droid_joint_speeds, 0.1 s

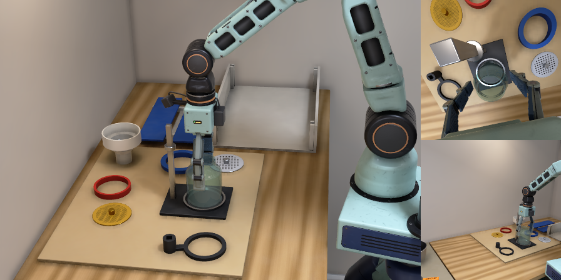R joints -8 13 5 117 -1 50 3, 428 89 96, 0 1 -100, 19 -98 -1, 101. Torso joints 318. Camera -86 1321 913, 33 -81 -48, -93 -36 -3

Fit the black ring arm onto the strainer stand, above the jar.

[0.02, -0.18, 0.00, -0.16, 0.03, 0.34, -0.03, 0.27, 0.000]
